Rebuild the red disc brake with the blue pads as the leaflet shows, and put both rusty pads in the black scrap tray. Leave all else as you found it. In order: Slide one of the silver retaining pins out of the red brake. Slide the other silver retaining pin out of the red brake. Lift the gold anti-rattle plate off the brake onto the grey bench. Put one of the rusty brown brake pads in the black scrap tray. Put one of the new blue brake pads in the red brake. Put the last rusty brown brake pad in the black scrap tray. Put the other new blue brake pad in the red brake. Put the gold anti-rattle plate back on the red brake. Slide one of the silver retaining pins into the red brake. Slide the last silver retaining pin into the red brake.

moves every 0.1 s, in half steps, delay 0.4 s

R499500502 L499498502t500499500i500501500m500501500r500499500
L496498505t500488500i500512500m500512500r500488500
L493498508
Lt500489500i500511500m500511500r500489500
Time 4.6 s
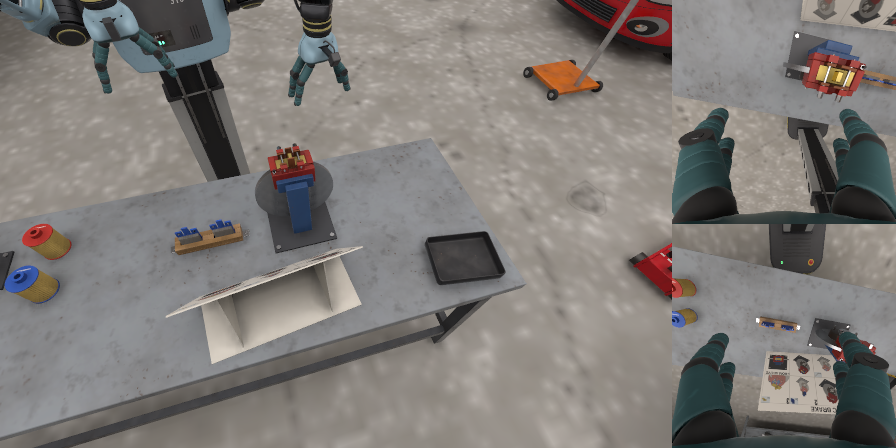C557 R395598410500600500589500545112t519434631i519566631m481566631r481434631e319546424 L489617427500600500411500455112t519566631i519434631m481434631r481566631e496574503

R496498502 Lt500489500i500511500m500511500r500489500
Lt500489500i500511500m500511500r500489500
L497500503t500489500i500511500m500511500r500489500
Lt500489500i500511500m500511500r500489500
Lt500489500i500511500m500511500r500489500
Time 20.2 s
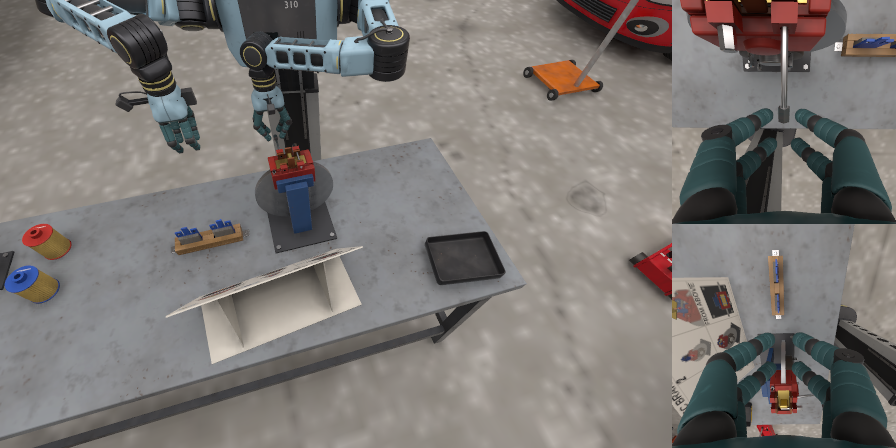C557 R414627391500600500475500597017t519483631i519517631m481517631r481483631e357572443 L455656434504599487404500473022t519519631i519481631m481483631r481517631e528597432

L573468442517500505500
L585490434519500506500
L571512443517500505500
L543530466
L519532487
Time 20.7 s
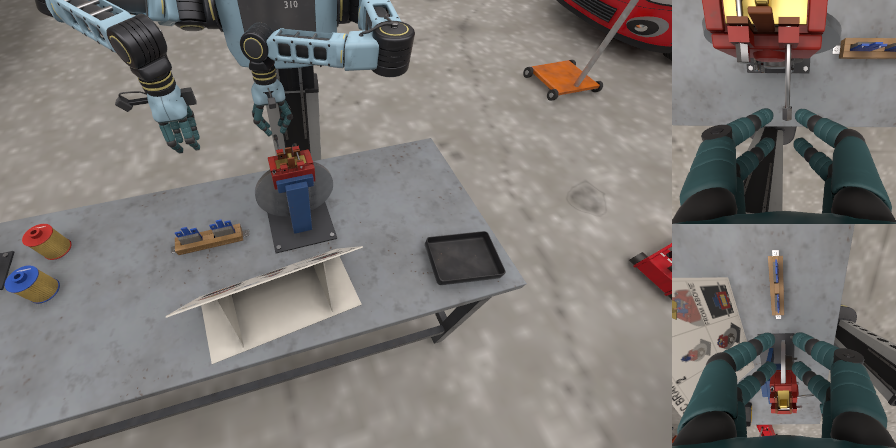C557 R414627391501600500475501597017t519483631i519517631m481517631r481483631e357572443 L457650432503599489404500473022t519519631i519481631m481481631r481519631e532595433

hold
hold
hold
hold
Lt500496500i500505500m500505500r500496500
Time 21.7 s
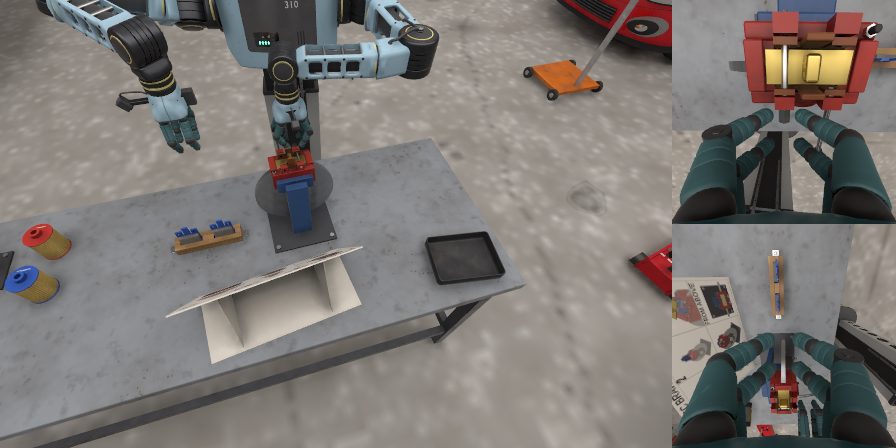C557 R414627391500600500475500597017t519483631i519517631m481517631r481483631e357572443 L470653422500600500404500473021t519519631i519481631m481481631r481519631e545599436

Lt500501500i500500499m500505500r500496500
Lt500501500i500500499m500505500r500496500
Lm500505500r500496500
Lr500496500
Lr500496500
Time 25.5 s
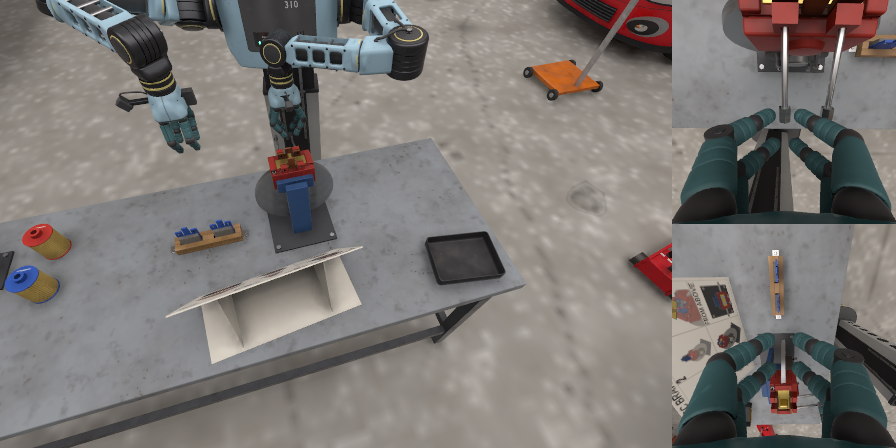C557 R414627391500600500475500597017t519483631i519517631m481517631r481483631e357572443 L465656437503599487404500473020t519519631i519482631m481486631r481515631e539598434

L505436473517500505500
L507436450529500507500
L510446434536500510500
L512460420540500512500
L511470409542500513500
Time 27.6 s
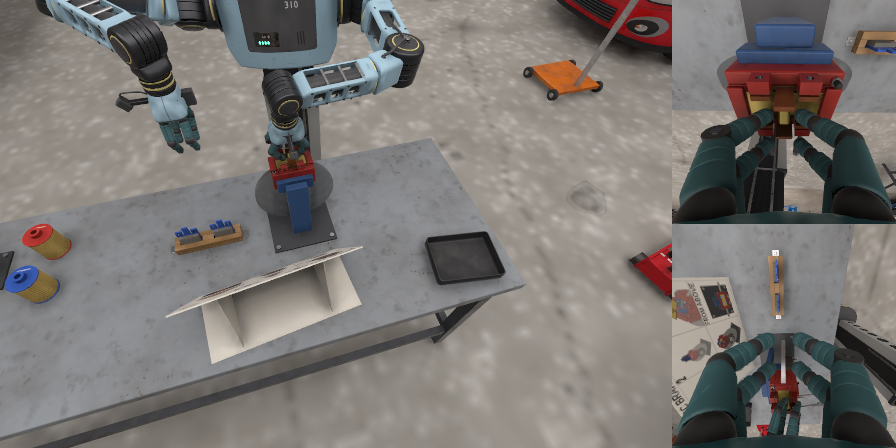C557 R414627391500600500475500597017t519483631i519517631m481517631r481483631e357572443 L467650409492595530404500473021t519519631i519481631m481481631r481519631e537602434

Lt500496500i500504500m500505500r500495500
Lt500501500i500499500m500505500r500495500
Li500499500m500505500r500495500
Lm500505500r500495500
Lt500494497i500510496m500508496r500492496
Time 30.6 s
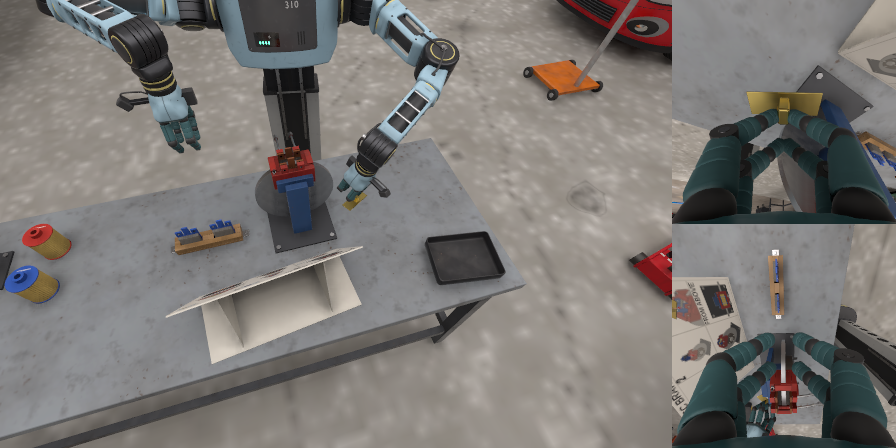C557 R414627391500600500475501597017t519483631i519517631m481517631r481483631e357572443 L511682398477595521434500425005t519510629i519489630m481496630r481505630e564615451

L508568509t500472483i500542465
L503550505
L500528503
hold
hold
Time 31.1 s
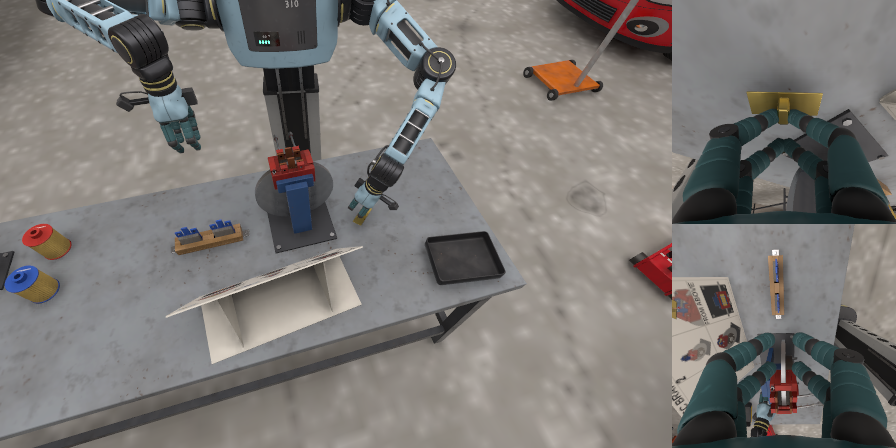C557 R414627391500600500475500597017t519483631i519517631m481517631r481483631e357572443 L517707403473595516449500414005t519510629i519489630m481496630r481505630e565623456

hold
L502500501500500500500t500478488i500535476m500532475r500468476
Lt500492497i500513494m500512494r500488494
Lt500501500i500499500m500499500r500501500
Lt500503500i500497500m500497500r500503500
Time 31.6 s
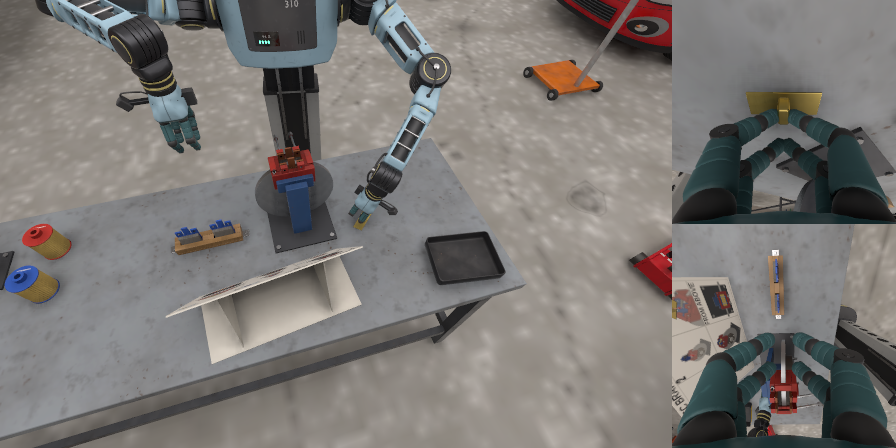C557 R414627391500600500475500597017t519483631i519517631m481517631r481483631e357572443 L518714403473595515451500413005t519510629i519489630m481496630r481505630e563626456

Lt500505500i500495500m500495500r500505500
Lt500508500i500493500m500489500r500510500
Lt500507501r500510501
L499498502t500503501i500498501m500492501
L499494502
L499474502r500502500
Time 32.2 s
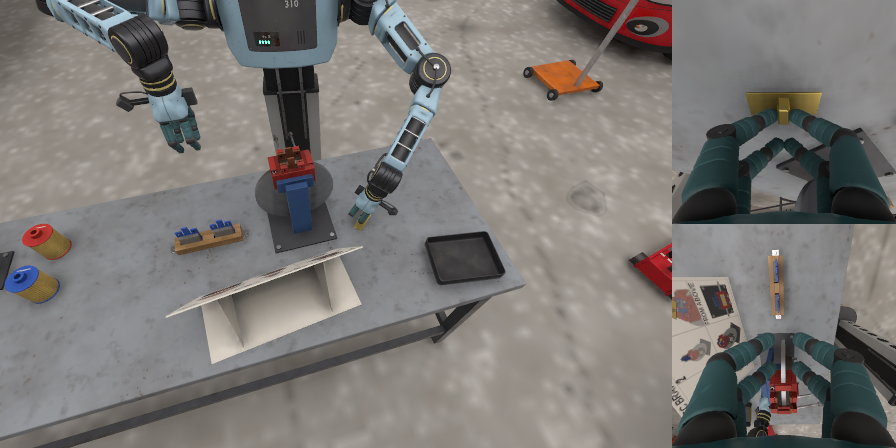C557 R414627391500600500475500597017t519483631i519517631m481517631r481483631e357572443 L518714403473595515451500413011t519513630i519486630m481493630r481508630e563626456

L497448500500498500500t500496500i500504500m500502500r500498500
L487416494498492496500t500494498i500510496m500511496r500489496
L476394484497484495500t500497500i500503500m500503500r500498500
L465378477497478492500t500493498i500512496m500512496r500489496
L459374471497474492500t500502501i500498501m500498501r500503501
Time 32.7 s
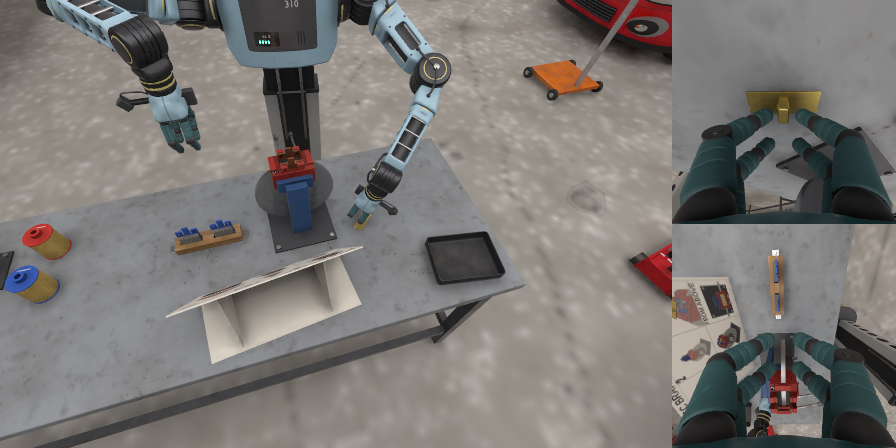C557 R414627391500600500475500597017t519483631i519517631m481517631r481483631e357572443 L518713403473595515451500413022t519519631i519481631m481482631r481518631e564626456

L454372470498470490500t500502501i500497501m500496501
L454372470496470489500i500494502r500506502
L453372472496470489500
L453372475498470487500
L451372480499470489500e468442458
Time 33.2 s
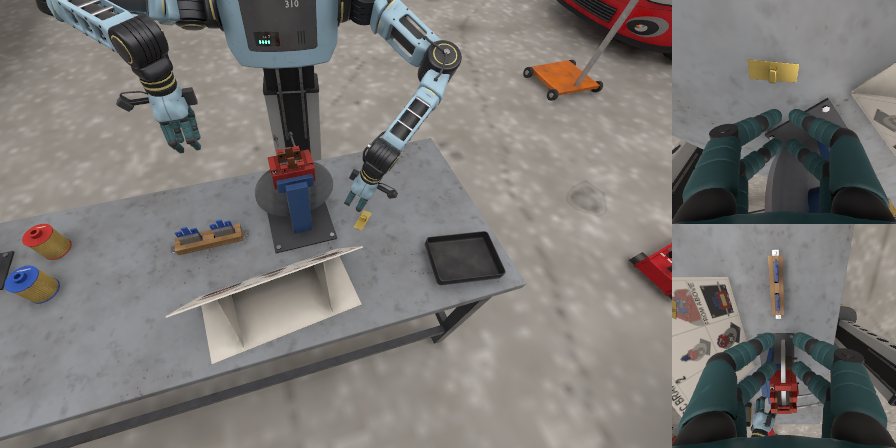C557 R414627391500600500475500597017t519483631i519517631m481517631r481483631e357572443 L513691399476597510461499408005t519512630i519491629m481491629r481510629e567617455

Re504494498 L444374488499470489500e463442457
L433382500499470489500
L419392514499468489500
L406412531501468487500
L394432545501468487500
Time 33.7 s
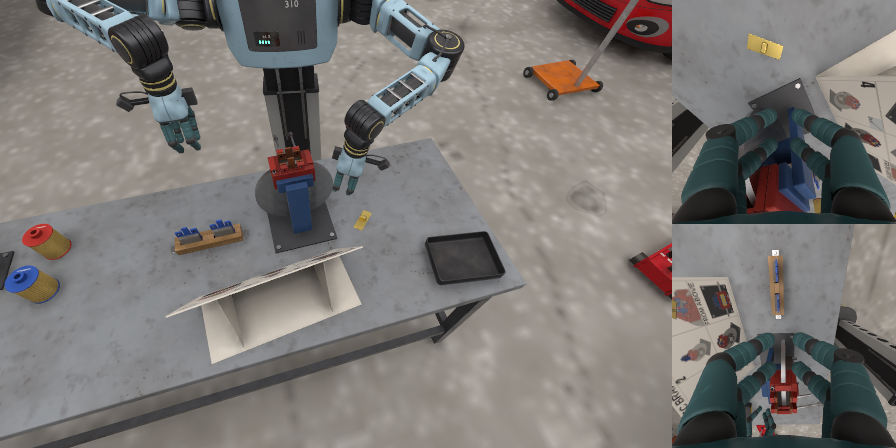C557 R414627391500600500475500597017t519483631i519517631m481517631r481483631e357572443 L503664393483598503483500401014t519516631i519485631m481485631r481515631e564607449

L386454557501468487500
L384472563502470489500
L390490561504472490500
L406506556502476491500
L436526539502484494500
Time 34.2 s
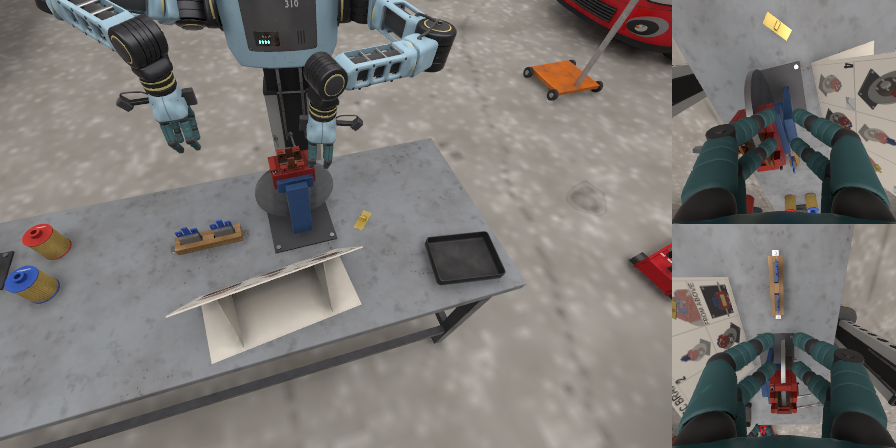C557 R414627391500600500475500597017t519483631i519517631m481517631r481483631e357571443 L486643396492600499506500400014t519516631i519485631m481485631r481515631e553597440

L466542523
L489548509500496500500
L499544504
L503530503
hold
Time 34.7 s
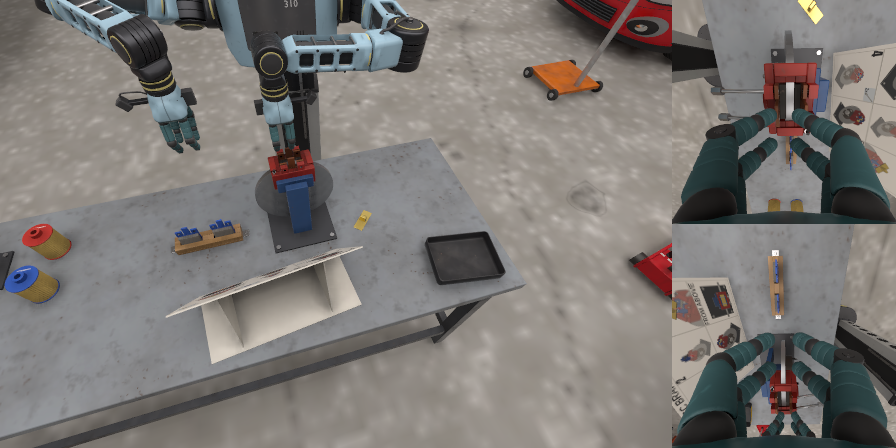C557 R414627391500600500475500597017t519483631i519517631m481517631r481483631e357571443 L464641407500600499525499403014t519516631i519485631m481485631r481515631e536593433

hold
hold
hold
R494520498 Lt500495500i500504500m500504500r500496500
R484546494
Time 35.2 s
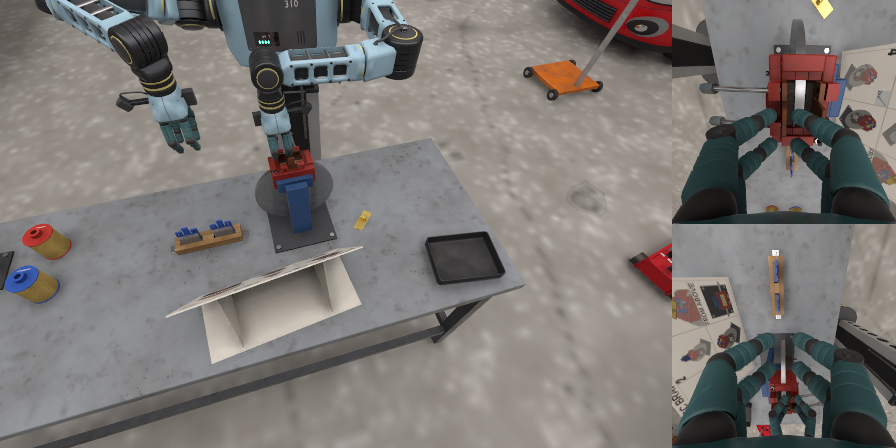C557 R414627391500600500475500597017t519483631i519517631m481517631r481483631e357571443 L463649408500600500527500404014t519516631i519485631m481485631r481515631e535597433

R469578486 Lt500495500i500504500
R461600481500498500500 Lt500495500i500504500m500504500r500496500
R453616477 Lt500495500i500504500m500504500r500496500
R452622476 Lt500495500i500504500r500496500
R450624478499500502500e496542489 Lt500501500i500499500m500504501r500496501
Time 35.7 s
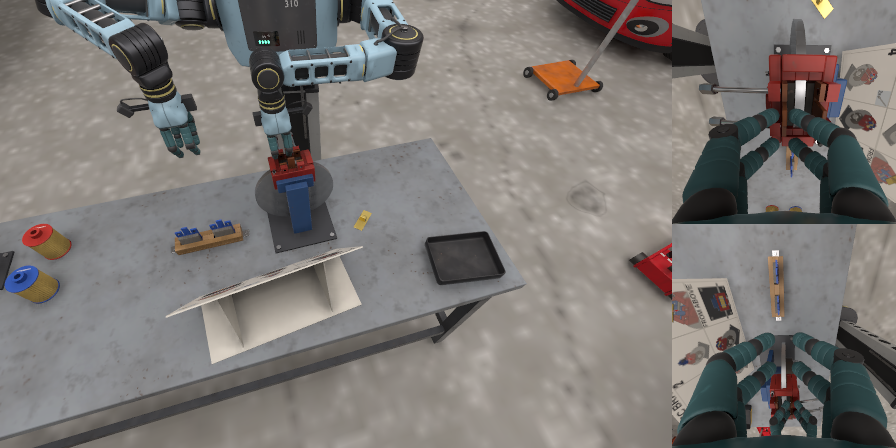C557 R412631390500600500475500597017t519483631i519517631m481517631r481483631e357572443 L463649408500600500527500404007t519511631i519488631m481488631r481512631e535597433

R452624479 Lm500504501r500496501
R455624479e502552486 Lt500498499i500502499m500501500r500500499
R456624480499498502500e505560483 Lt500485493i500521490m500517490r500483490
R461620481 Lt500474485i500536476m500533475r500467475
R465610485 L500494503t500468477i500543462m500540462r500459463
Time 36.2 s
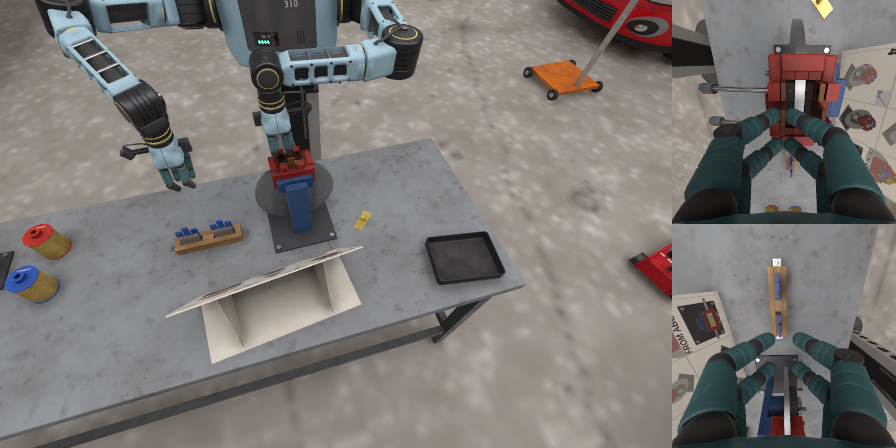C557 R402657385500600501474499597017t519483631i519517631m481517631r481483631e354582442 L463649408500600500527499404003t519509632i519489632m481492631r481507631e535597433

R475586489 L502474504i500543463m500539464
R484562494 L502450504r500461465
R491534498 L503424503t500471479m500538465
L506408502
L518402497498500499500
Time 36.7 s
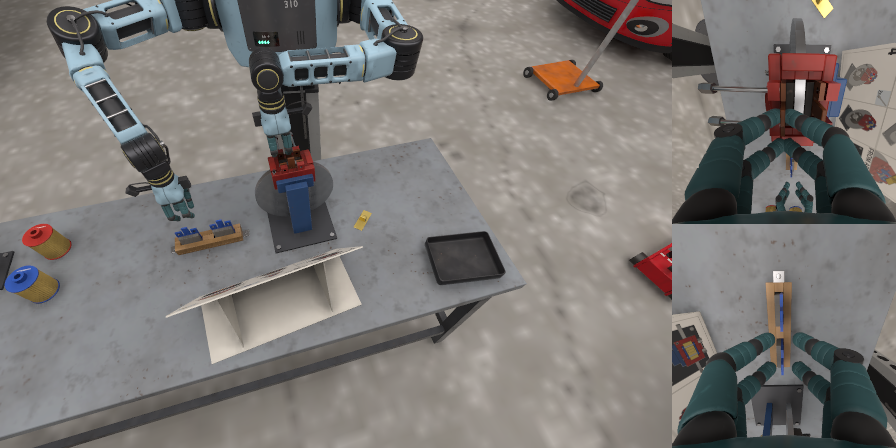C557 R394680381500600502473498596017t519483631i519517631m481517631r481483631e355593438 L463649408500600500527500404000t519506630i519492631m481496630r481505630e535597433

L541410493496502499500
L575434481491502498500
L606458473487504497500
L627482468484504494500
L634496466484504494500
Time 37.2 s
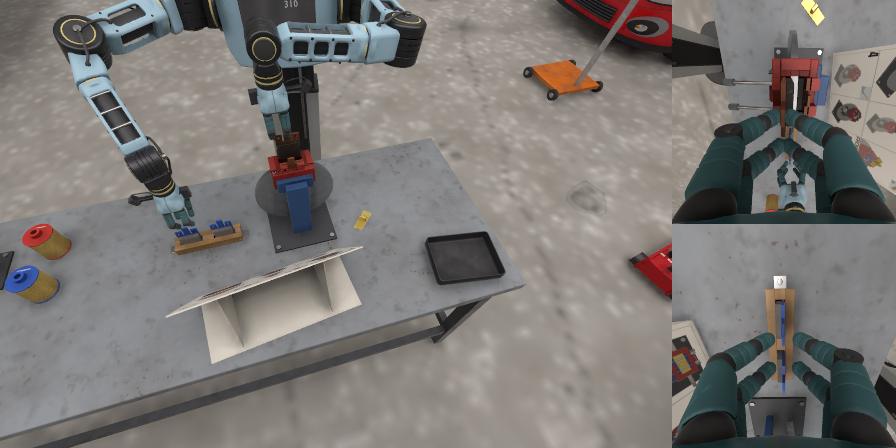C557 R392688380500600501473499596017t519483631i519517631m481517631r481483631e356596437 L464633408500600499527499404000t519506630i519492631m481496630r481505630e535590433

L634510466484502494500
L633522468484502494500
L628534469483504495500
L627542468483504495500
L624550468483504495500
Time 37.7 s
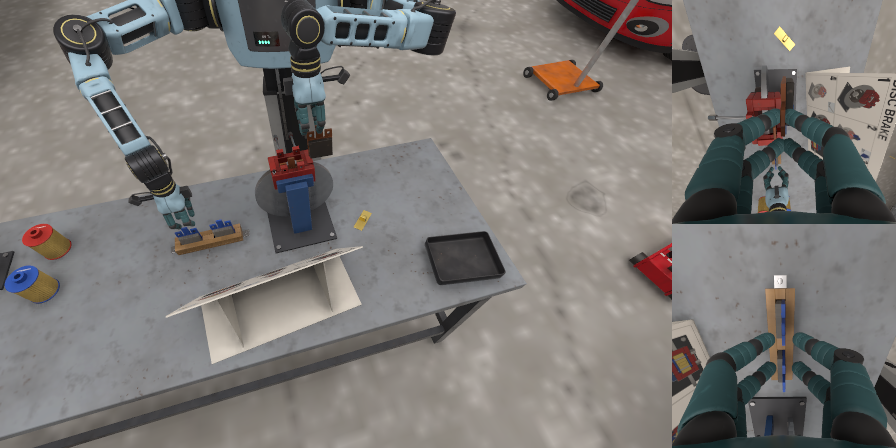C557 R392688380500600500473500596017t519483631i519517631m481517631r481483631e356596437 L487626401502599489524489404000t519506630i519492631m481496630r481505630e551587440

L623556470483502493500
L619562471483502493500
L616566471481504494500
L614570473483504495500e544524565
L614574473483504495500e536520561
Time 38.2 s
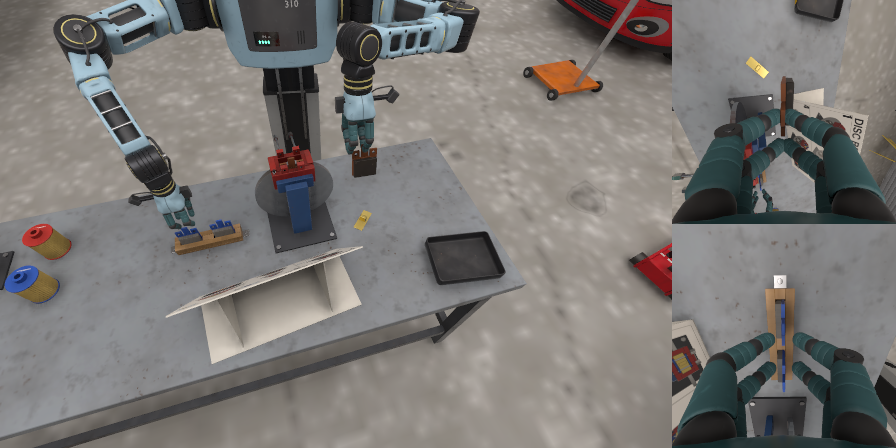C557 R392688380500600500473500596017t519483631i519517631m481517631r481483631e356596437 L511633394504597478522478405000t519506630i519492631m481496630r481505630e569593453

L613576472481502494500
L610576472480502496500
L610576472480502496500
L609578473481504497500
L609578473483504495500
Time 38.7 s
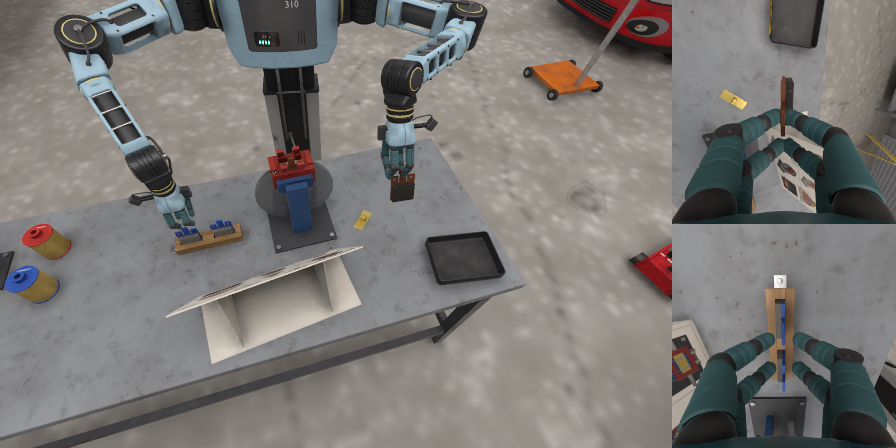C557 R392688380500600500473500596017t519483631i519517631m481517631r481483631e356596437 L536648387506594466519466408000t519506630i519492631m481496630r481505630e579598466

L610576472483504495500
L610576472480504496500
L613574472480502496500
L613572472480502496500
L613568472480502496500
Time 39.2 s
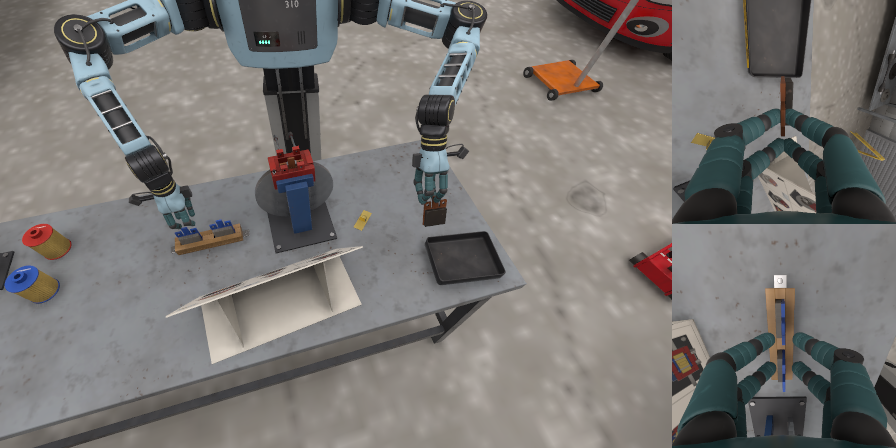C557 R392688380500600500473500596017t519483631i519517631m481517631r481483631e356596437 L560664380507589455516454412000t519506630i519492631m481496630r481505630e583603475

L607564472481502497500i500543462
L599556475483502495500
L579542479486502495500
L559530485490500496500
L534516492
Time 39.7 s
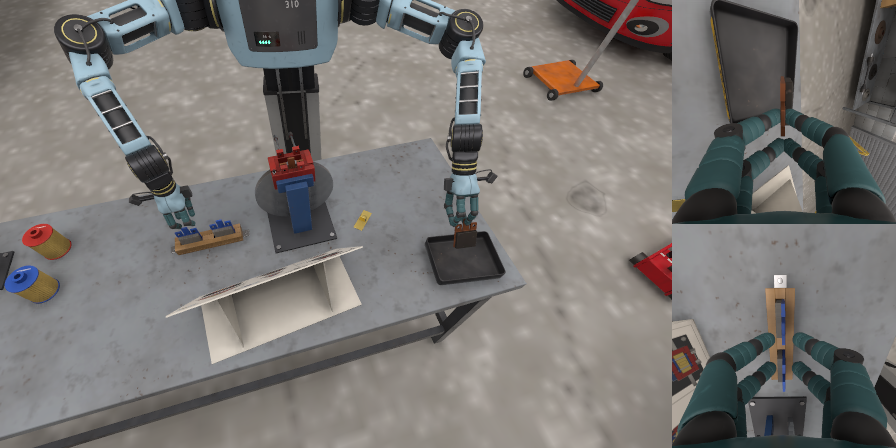C557 R392688380500600500473500596017t519483631i519517631m481517631r481483631e356596437 L584680373508582444512443418000t519506630i519492631m481496630r481505630e583608476

L513506498496498499500
hold
hold
L499498502498500499500
hold
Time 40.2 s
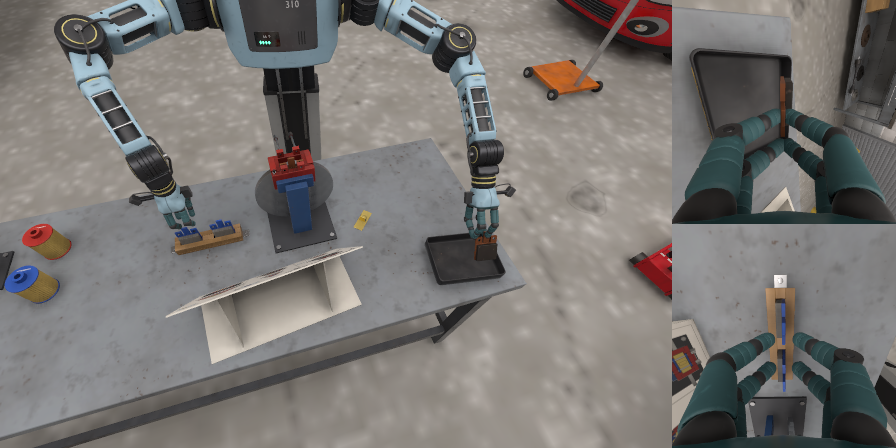C557 R392688380500600500473500596017t519483631i519517631m481517631r481483631e356596437 L600690368508577437510437423000t519506630i519492631m481496630r481505630e579615471

hold
hold
hold
hold
L493494502e499494492
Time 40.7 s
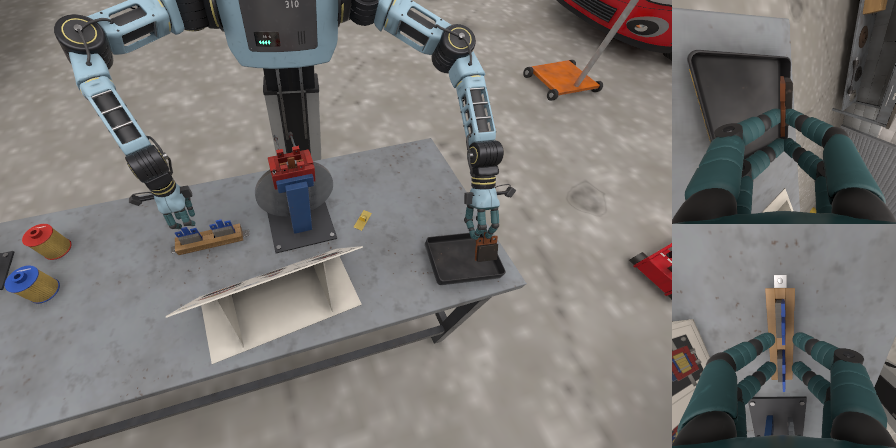C557 R392688380500600500473500596017t519483631i519517631m481517631r481483631e356596437 L601690368508577436510436424000t519506630i519492631m481496630r481505630e579615471

hold
hold
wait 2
R500514503 L497512497
R500528503 L497530492
R500540503 L496548486498502499500
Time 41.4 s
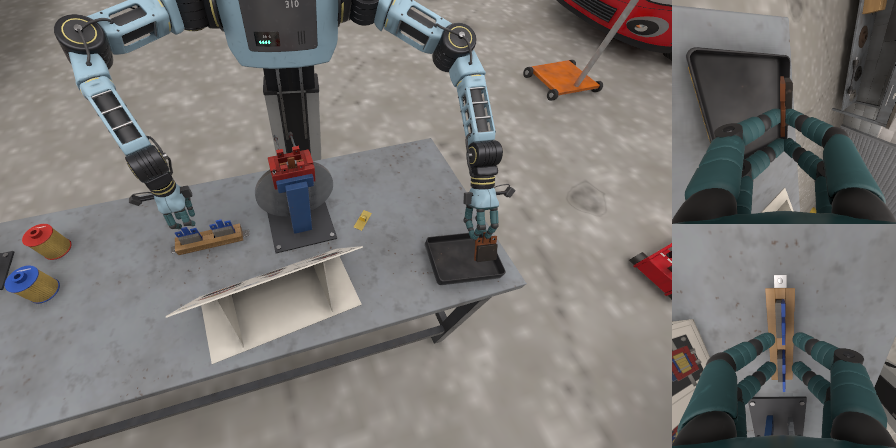C557 R392688380500600500473500596017t519483631i519517631m481517631r481483631e356596437 L600690368508577436510436424000t519506630i519492631m481496630r481505630e579614470

R500542500498500499500 L496556486
R500540503 L495552493
R500532503 L497542503
L497532513
R497508503 L497524521500500500500
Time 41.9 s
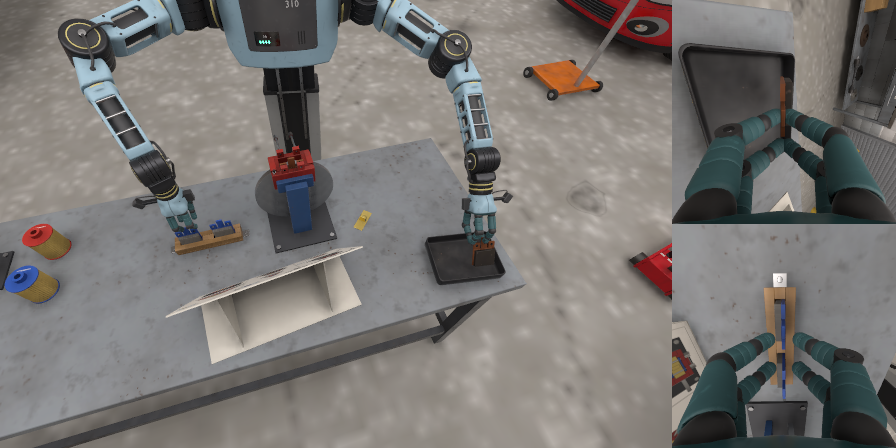C557 R392692380500600500473499596017t519483631i519517631m481517631r481483631e357598436 L600694366508577436510436424000t519506630i519492631m481496630r481505630e576617467

L496520523
L496518523t500477486i500536473m500531475r500468475
L497512516t500492496i500514493m500512493r500488493
Lt500501500i500499500m500499500r500501500
Lt500504500i500497500m500497500r500503500
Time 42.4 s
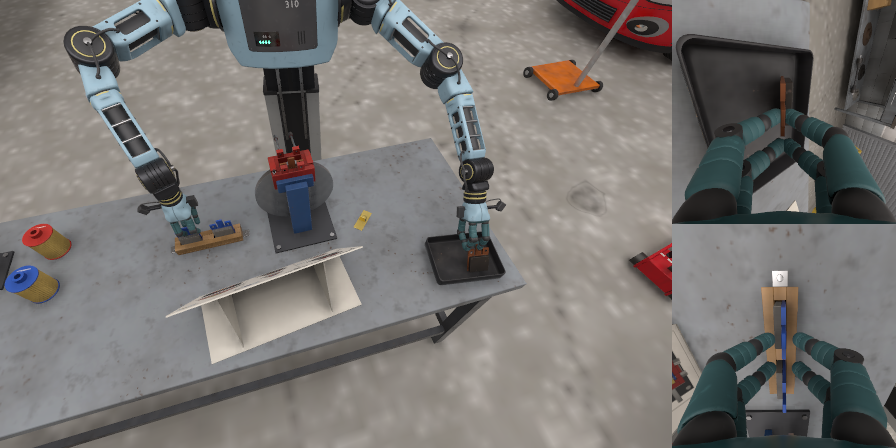C557 R392698380500600500473500596017t519483631i519517631m481517631r481483631e359601435 L599704367508576436509436424000t519506630i519492631m481496630r481505630e572624465

Lt500505500i500496499m500496500r500505500
R500498503 Lt500510500i500493499m500491500r500508500
Lt500508501i500492500r500508501
Li500493500m500493501
L498494506r500504501
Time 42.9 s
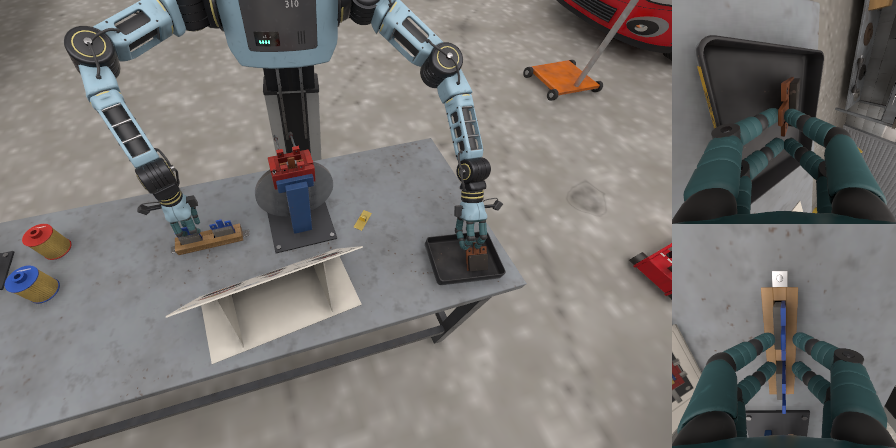C557 R392698380500600500473500596017t519483631i519517631m481517631r481483631e359601435 L599706369508576436509435424004t519508630i519488631m481493630r481508630e572624466

L497480516
L493464529m500500501r500499500
L491448543t500495498i500509497m500508497r500492497
L479438551503500500500t500489496i500518494m500516493r500483493
L449434549507500501500t500489496i500518494m500516493r500484493
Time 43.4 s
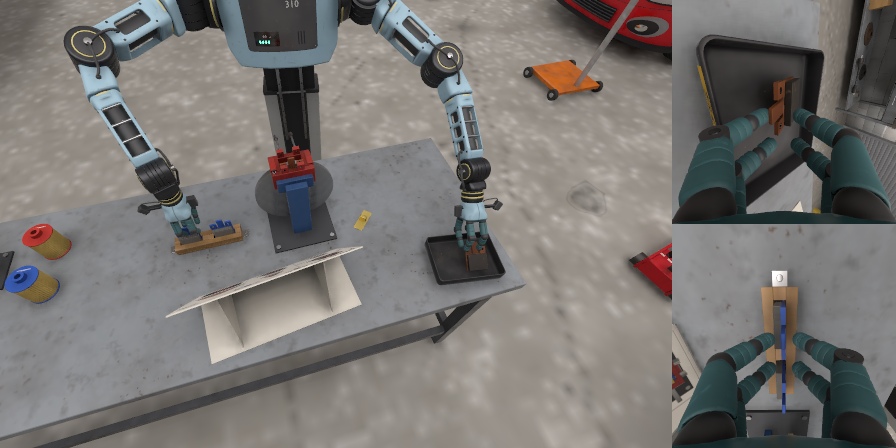C557 R392698380500600500473500596017t519483631i519517631m481517631r481483631e359601435 L599706369508576436510436424022t519517631i519478631m481484631r481516631e573624466

L417434539513498503500t500503502i500499502m500495502r500506502
L394434529516498503500i500493504m500491504
L384434523517496502500
L381434520519496503500
L381434520519496503500r500502501
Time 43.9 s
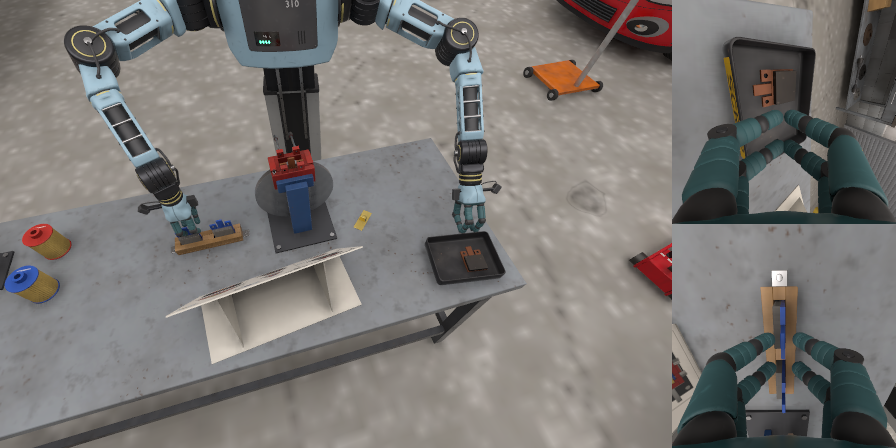C557 R392698380500600500473500596017t519483631i519517631m481517631r481483631e359601435 L594695377508578438510437423000t519507628i519493626m481494627r481506627e581613476

L379434519519498503500
L379434519519498503500e492484469
L379434519520498504500
L381432520520496504500
L381432520520496504500
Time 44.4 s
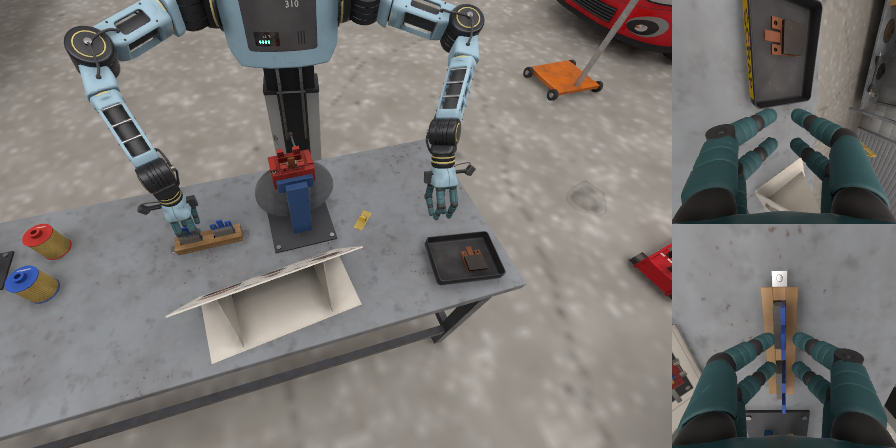C557 R392698380500600500473500596017t519483631i519517631m481517631r481483631e359601435 L570682382508585448513447416014t519515631i519485631m481485631r481515631e584607480

L379432519520496504500
L379434519520496504500
L379434519520496504500
L379436519519498503500
L378438520519498503500e445476420
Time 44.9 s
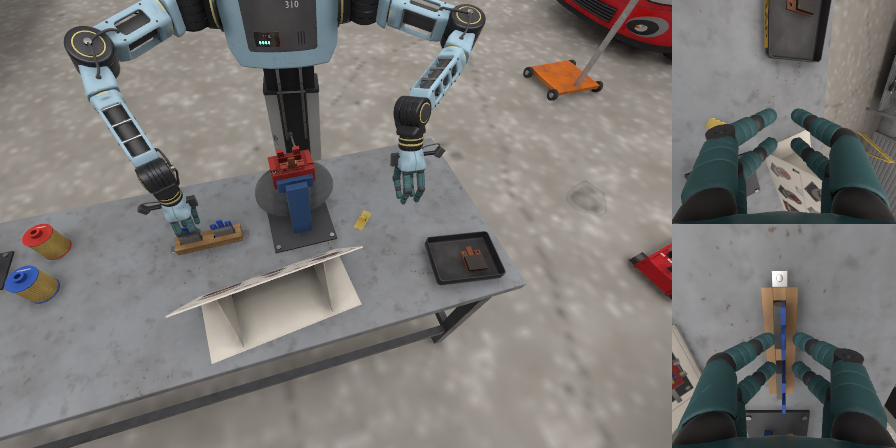C557 R392698380500600500473500596017t519483631i519517631m481517631r481483631e359601435 L545668386507591460517459410014t519515631i519485631m481485631r481516631e582604474

Re507496495 L377440519520498504500e438478419
L377442522520496504500e433474422
L375446521520496504500e423480424
L375450521520496504500
L372454521519496506500
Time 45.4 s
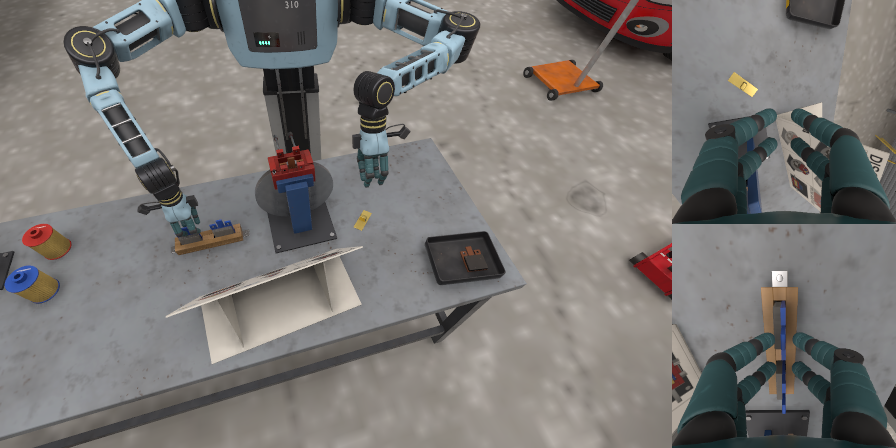C557 R392698380500600500473500596017t519483631i519517631m481517631r481483631e359601435 L522656390506596471520470407014t519515631i519485631m481485631r481516631e574602459

L371458522519498506500
L371466522517498505500
L374472522517496505500
L382486522514496505500
L398498519513496506500
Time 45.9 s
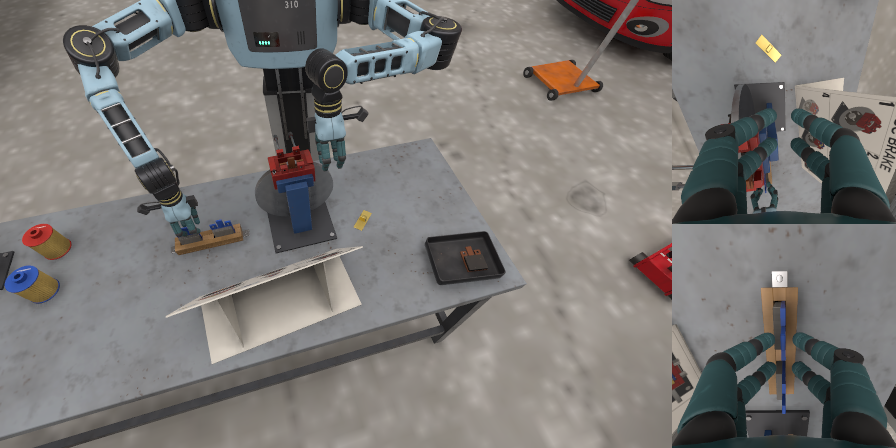C557 R392698380500600500473500596017t519483631i519517631m481517631r481483631e359601435 L493644394503599487524486404014t519515631i519485631m481485631r481516631e558597443

L431520514509498505500
L464538508
L490546505
L500544503
L503528503
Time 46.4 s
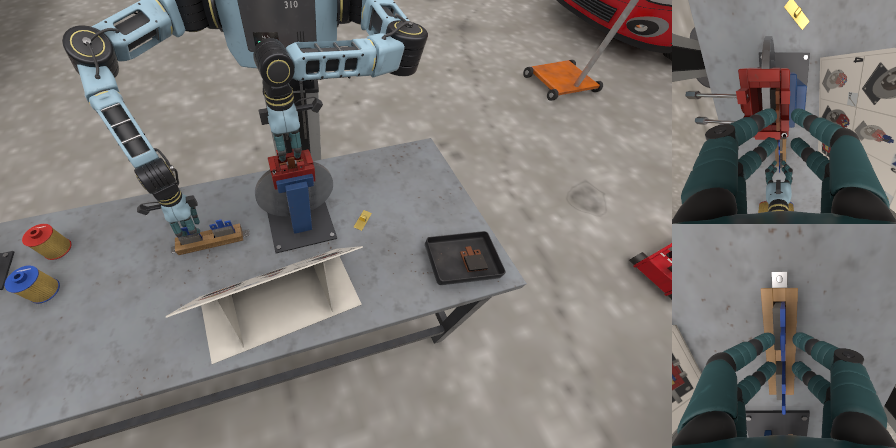C557 R392698380500600500473500596017t519483631i519517631m481517631r481483631e359601435 L468641398501600499526499404014t519515631i519485631m481485631r481516631e537595434

hold
hold
hold
hold
hold
